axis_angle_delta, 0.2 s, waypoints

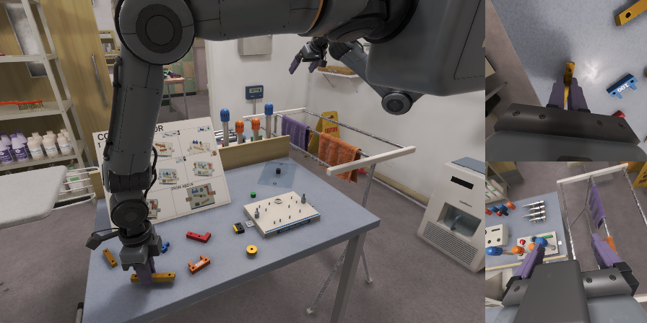R 608 -71 419, 70 0 -72, 0 -100 0, 94. L 123 685 29, 0 0 -100, 93 -36 0, 13. Base. Camera -359 627 547, 83 -35 -45, -39 -92 -2

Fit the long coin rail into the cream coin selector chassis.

right position: 0.0 0.0 0.0
left position: 0.2 -1.1 3.6; rotation: -0.22 -0.09 0.97 0.3; gripper: 0.0
base: 0.0 0.0 0.0
